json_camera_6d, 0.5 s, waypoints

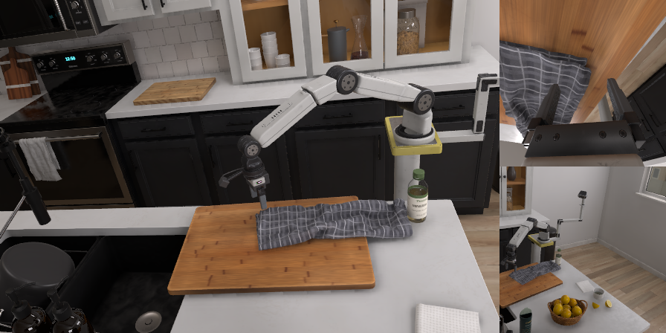R 28 104 1302, 16 86 49, -37 -41 83, 68. Camera 819, -16 -86 -49
{"arm": {"position": [0.028, 0.104, 1.302], "rotation": [-0.915, 0.316, -0.252, -0.371, -0.408, 0.835], "gripper": 0.068}}

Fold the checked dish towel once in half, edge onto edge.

{"arm": {"position": [0.038, 0.103, 1.305], "rotation": [-0.442, 0.508, -0.739, -0.882, -0.099, 0.460], "gripper": 0.055}}
